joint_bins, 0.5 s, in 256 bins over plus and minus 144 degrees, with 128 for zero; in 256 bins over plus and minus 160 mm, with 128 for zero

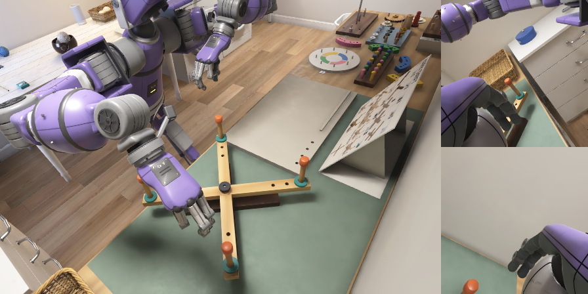R joints 142 63 -99 86 73 -65 37, 630 -381 287, 12 -3 -99, 98 -18 13, 50, tips 15 15 124, 24 79 125, 7 80 125, -10 41 66. L joints 129 48 -76 128 115 -59 -9, 348 6 286, 1 -13 -99, 0 99 -13, 50, tips 15 -14 124, 24 -79 125, 6 -80 125, -10 -40 66. Torso joints 385. Base. Camera 876 -542 736, -49 52 -70, 79 61 -10

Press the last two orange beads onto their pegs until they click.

done
